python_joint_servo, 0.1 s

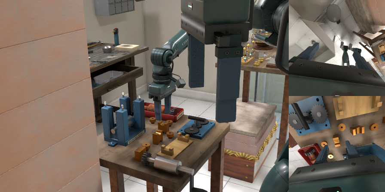R joints 78 70 -101 109 -102 71 82, 396 -341 75, 0 0 -100, 65 76 0, 54. L joints -27 132 34 84 126 -93 17, 455 382 414, 0 0 -100, 0 -100 0, 110. Torso joints 419. Base. Camera 577 769 561, -10 -93 -35, -99 12 -4
right.servo_j([1.361, 1.221, -1.756, 1.909, -1.778, 1.235, 1.436])
right.gripper.move(0.054)
left.servo_j([-0.479, 2.298, 0.587, 1.468, 2.200, -1.615, 0.295])
left.gripper.move(0.110)
torso.move(0.419)
base.move(0.000, 0.000, 0.000)

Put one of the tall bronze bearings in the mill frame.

right.servo_j([1.359, 1.222, -1.756, 1.910, -1.780, 1.232, 1.418])
